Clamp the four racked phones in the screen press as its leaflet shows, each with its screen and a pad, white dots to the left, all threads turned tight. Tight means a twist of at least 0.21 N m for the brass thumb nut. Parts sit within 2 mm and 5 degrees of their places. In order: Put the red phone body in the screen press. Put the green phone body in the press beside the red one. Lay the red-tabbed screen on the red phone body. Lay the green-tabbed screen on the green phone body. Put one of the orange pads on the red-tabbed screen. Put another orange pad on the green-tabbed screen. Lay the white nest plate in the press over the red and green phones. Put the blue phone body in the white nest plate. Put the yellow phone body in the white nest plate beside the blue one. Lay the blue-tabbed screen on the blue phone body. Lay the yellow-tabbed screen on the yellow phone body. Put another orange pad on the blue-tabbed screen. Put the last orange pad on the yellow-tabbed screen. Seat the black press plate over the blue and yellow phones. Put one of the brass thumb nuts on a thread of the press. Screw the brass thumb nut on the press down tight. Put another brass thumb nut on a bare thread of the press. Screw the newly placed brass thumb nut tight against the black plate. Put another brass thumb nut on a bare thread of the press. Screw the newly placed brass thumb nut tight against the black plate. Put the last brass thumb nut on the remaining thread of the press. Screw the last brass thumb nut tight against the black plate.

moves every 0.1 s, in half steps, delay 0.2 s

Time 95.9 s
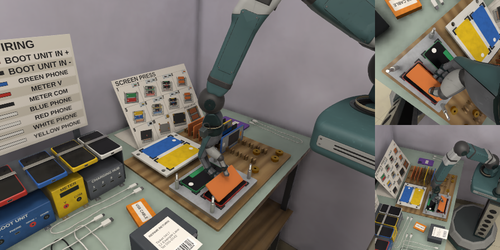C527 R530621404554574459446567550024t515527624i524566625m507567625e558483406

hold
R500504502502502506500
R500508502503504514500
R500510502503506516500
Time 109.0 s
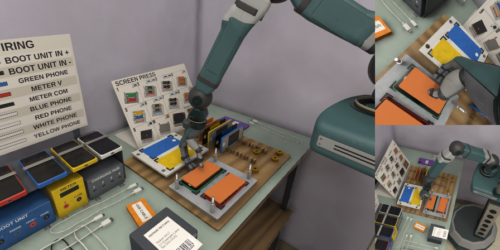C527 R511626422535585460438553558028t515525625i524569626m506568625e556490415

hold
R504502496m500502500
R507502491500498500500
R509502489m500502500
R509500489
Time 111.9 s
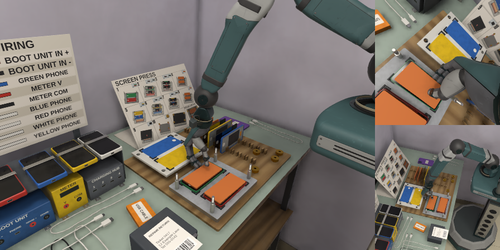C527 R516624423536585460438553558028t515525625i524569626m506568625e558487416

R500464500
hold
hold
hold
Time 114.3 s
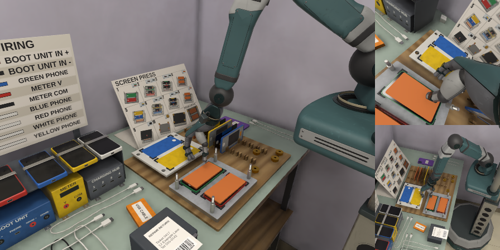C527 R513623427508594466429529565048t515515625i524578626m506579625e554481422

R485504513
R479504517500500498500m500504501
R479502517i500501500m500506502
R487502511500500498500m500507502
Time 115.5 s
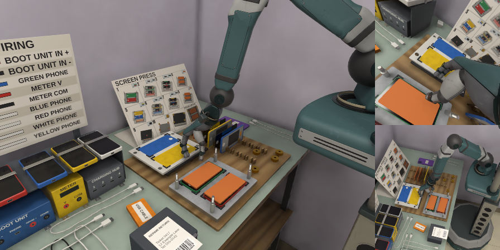C527 R510621430504595468429526565052t515514625i524579626m507584626e555480423

hold
R474498526500500494500t500503500i500498500m500499500
R443494552499500490500t501513498i500494499m500494499
R419492574499500486500t501505500i500498500m500498500
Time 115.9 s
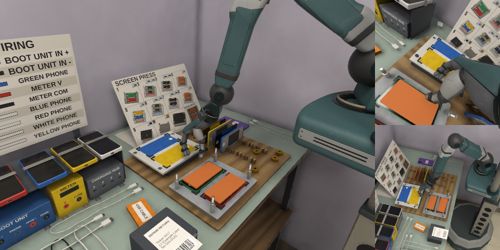C527 R509620430504595468429526565051t515514625i524579626m507580625e556479422

R407490583499498484500t501514498i499492499m500492499
R404488589497498482500t500496500i500500501m500499500
R404490591497496482500i500501500
R406490589497496484500t499492501
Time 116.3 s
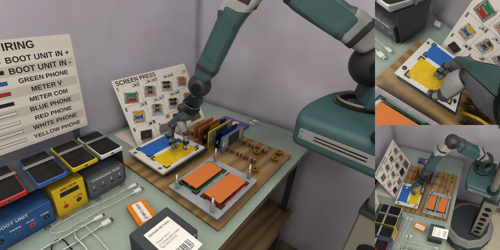C527 R495618443514593467431533565037t516523624i523574625m506576625e553485427

R410490584497494486500
R423490571497496488500
R440494556497496492500
R466496530
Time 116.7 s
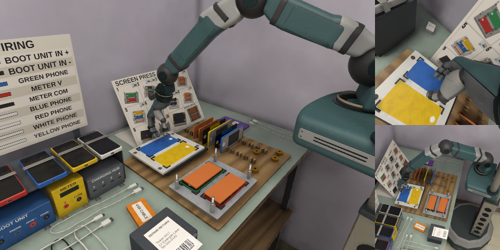C527 R476616461527590465434544561042t515518624i523575625m507575625e546502435

R489496511
hold
R500498500
R498500500500500500500
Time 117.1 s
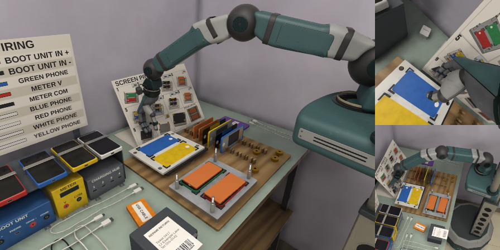C527 R468615468531588464435547560042t515518624i523575625m507575625e543515438

hold
R502512500
R504536498
R504550496
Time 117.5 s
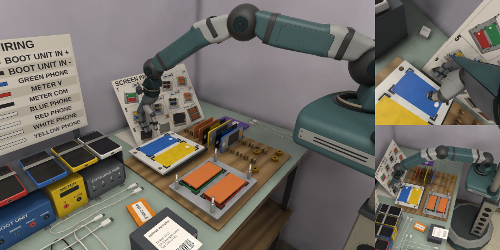C527 R468615468531588464435547560042t515518624i523575625m507575625e543515438

R502546496500498498500
R500538496498498496500
R500530498498500494500m500501501
R500522498495500492500
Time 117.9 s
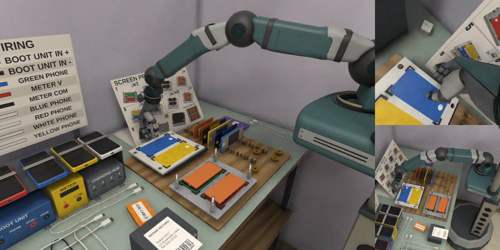C527 R468623468531588464435547559042t515518624i523575625m507575625e542520438

R502514498495498488500
R502510498493496488500
R502508496493496486500
R504500496495498488500
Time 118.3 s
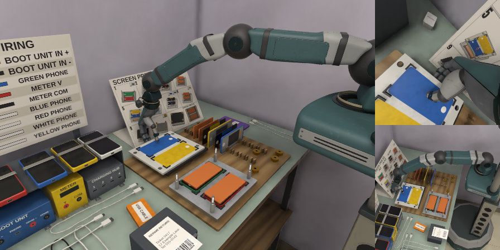C527 R469628467537585462437553557042t515518624i523575625m507575626e541529438

R504490498
R502480500
R502476500
R502468498m500499499
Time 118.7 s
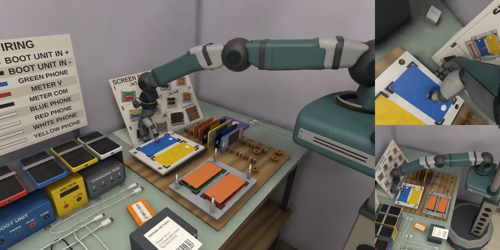C527 R469628466543581460440559555043t515518624i524575625m507576626e541536438

R504454496500500500500i500498500m500498499
R508442493
R509436491
R513434487i500497500
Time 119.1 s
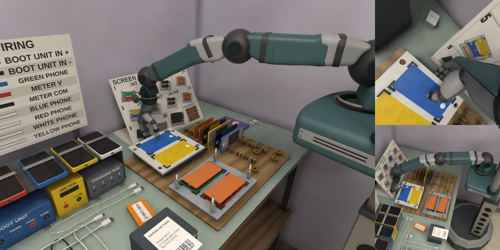C527 R470622466543581460440559555044t515518624i524577625m507577626e541529438

R517436485m500497499
R521438483
R523440480
R526442476m499498500
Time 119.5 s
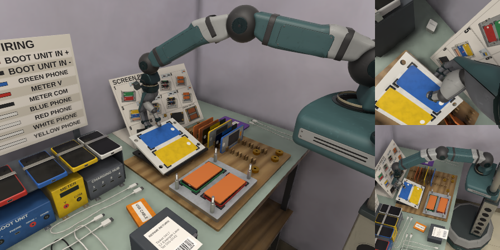C527 R472609463543581460440559555043t515518624i524576626m507576625e543513437

R530444474
R532448472
R534452470
R536456467i500498499
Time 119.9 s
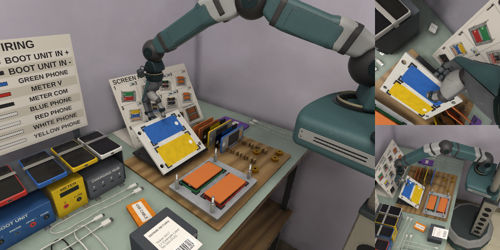C527 R478597459543581460440559555042t515518624i524575626m506575625e548498433

R538458465
R540462463m501499499
R542468463i500499500
R532478472
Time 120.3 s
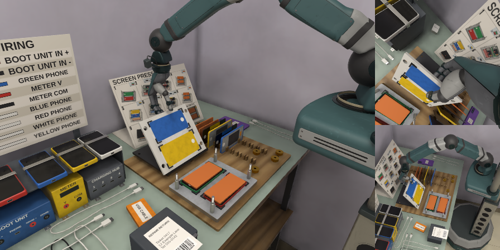C527 R485588452543581460440559555042t515518624i524574625m506575625e554485429

R515488487
Ri500500501m500500501
R500500500m500501501
hold
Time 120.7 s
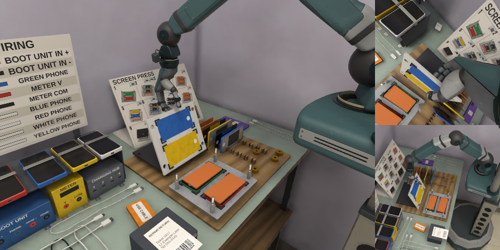C527 R491583446543581460440559555042t515518624i524574625m507574625e559477425

Ri500500499
hold
R500502500t500505500i500498499m500495500
R502508500i499500500m500499500
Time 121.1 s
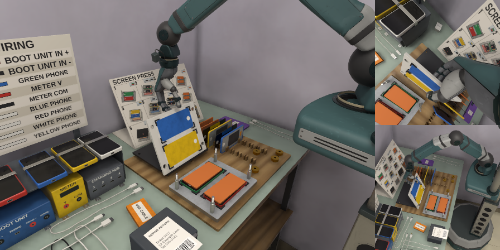C527 R491583446543581460440559554042t515518624i524575626m507575625e559477425

R504516498t500505500i500501500
R504522498500500498500t500504500
R502522496t500504500
R502522496500498498500t500504500
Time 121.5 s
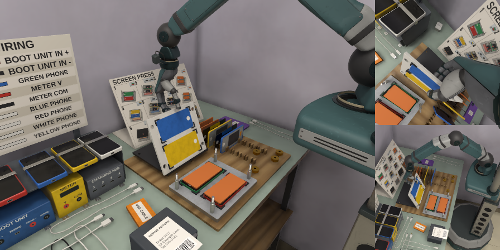C527 R492585446543581460440559554038t515522624i523575625m507574626e558478426

R504520496t500504500
R504512498500500498500t500504500
Rt500504500
Rt500504500
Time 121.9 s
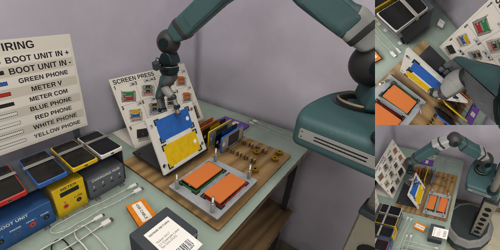C527 R492589446545580460441560554034t515527624i524576625m507575626e556480426

Rt500503500
Rt500503500
Rt500503500
Rt500503500
Rt500503500
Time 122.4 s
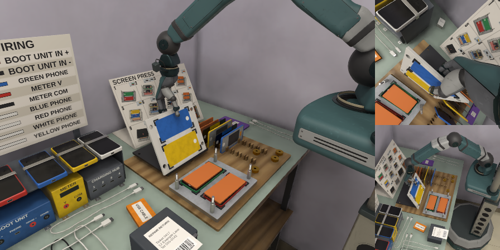C527 R492590445545580459441560554028t516533624i524576625m507575626e556480426

Rt500503500
Rt499503500
Rt499503500
Rt500503500
Rt500503500
Rt500503500
Rt500504500
Rt500502499i500499500m499497499
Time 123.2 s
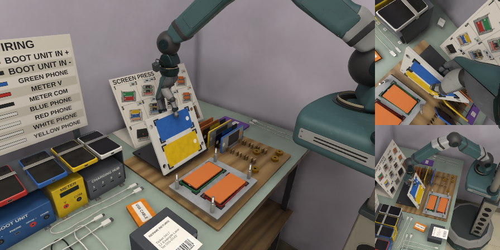C527 R492590445545580459441560554021t515539624i524576625m507575626e556480426

Rt501510495i499494499m499493498
Rt502519490i499489498m499488496
Rt503524487i499486497m500486495
Rt503517490
